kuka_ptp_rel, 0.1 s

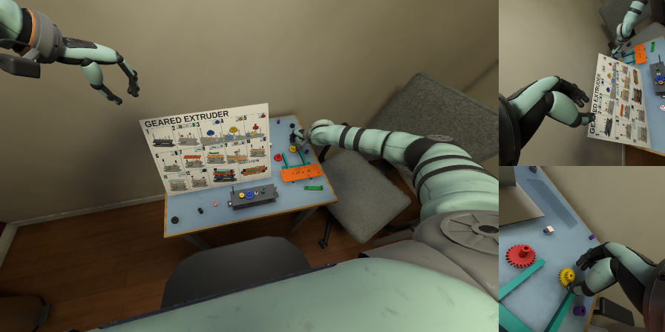R joints 46 56 -70 74 52 -33 55, 551 -336 40, 0 0 -100, 100 8 0, 34, tips 13 16 104, 20 63 106, 6 63 106. L joints 90 77 -65 113 119 -70 30, 465 159 437, 1 0 -100, -66 75 -1, 20, tips 13 -23 105, 20 -56 105, 5 -56 105. Torso joints 305. Base. Head -13 54. Camera 97 -16 679, 51 -13 -85, -22 -98 1

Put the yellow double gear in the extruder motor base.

R: PTP_REL {A1 -0.51, A2 -0.64, A3 0.32, A4 -0.66, A5 -0.86, A6 -0.01, A7 0.66}
R: GRIP(28.5)
R: SET_thumb({thumb_x -0.1, thumb_y 5.0, thumb_z 0.0})
R: SET_index({index_x 0.0, index_y -6.3, index_z -0.2})
R: SET_middle({middle_x 0.0, middle_y -6.1, middle_z 0.0})
L: GRIP(20.8)
